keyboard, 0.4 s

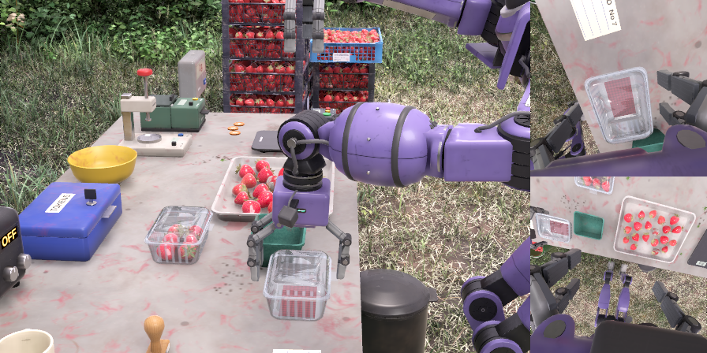R 78 287 1457, 0 100 0, 10 0 99, 128. L 50 603 1091, -3 100 1, -99 -3 10, 128. Camera 678, 0 36 93, 100 1 0

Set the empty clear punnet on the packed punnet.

L> a1 f31
